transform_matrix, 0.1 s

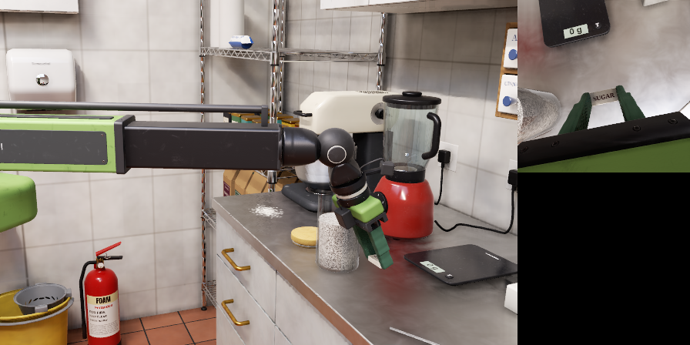R 847 379 85, 31 31 -90, 71 -70 0, 44. Camera 1018 -654 504, -38 89 -24, 92 39 2
matrix: 0.630 0.711 0.312 0.847 0.639 -0.703 0.314 0.379 0.442 0.001 -0.897 0.085; gripper: 0.044

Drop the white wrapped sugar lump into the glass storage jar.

matrix: 0.630 0.711 0.312 0.847 0.638 -0.703 0.314 0.379 0.442 0.001 -0.897 0.113; gripper: 0.038
